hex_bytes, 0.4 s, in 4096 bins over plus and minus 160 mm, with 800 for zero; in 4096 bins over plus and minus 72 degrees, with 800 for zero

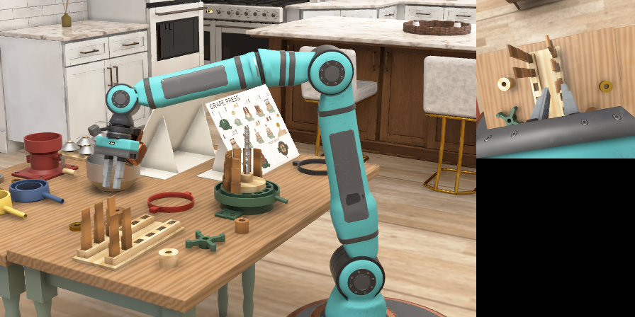R -334 623 1907, -14 95 -29, -89 1 46, 23. Camera 798, 0 28 96, 100 0 0

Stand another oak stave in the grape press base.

7E78038507FE802806CA9
